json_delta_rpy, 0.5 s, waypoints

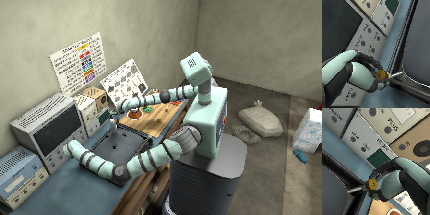R 623 27 876, 0 0 -100, 99 -14 0, 20, tips 5 22 104, 22 52 105, 6 58 106. L 642 363 875, 1 0 -100, -81 59 -1, 19, tips 18 -21 104, 23 -56 106, 4 -50 104. Base. Camera -99 873 1868, 32 -71 -63, -91 -41 0

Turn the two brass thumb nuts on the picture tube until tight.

{"right": {"position": {"x": -0.6, "y": 0.7, "z": -0.8}, "rotation": {"roll": 0.0, "pitch": 0.1, "yaw": 0.1}, "grip": 0.41, "thumb": {"thumb_x": 7.2, "thumb_y": -5.6, "thumb_z": 1.1}, "index": {"index_x": -2.0, "index_y": 9.7, "index_z": 0.9}, "middle": {"middle_x": -1.0, "middle_y": 4.4, "middle_z": 0.0}}, "left": {"position": {"x": 0.5, "y": -0.6, "z": -0.8}, "rotation": {"roll": 0.0, "pitch": 0.1, "yaw": 0.0}, "grip": 0.44, "thumb": {"thumb_x": -4.5, "thumb_y": 5.2, "thumb_z": 0.5}, "index": {"index_x": -2.1, "index_y": -6.9, "index_z": -1.2}, "middle": {"middle_x": 1.6, "middle_y": -12.9, "middle_z": 1.2}}, "base": {"forward": 0.0, "left": 0.4, "turn_left": 0.1}}
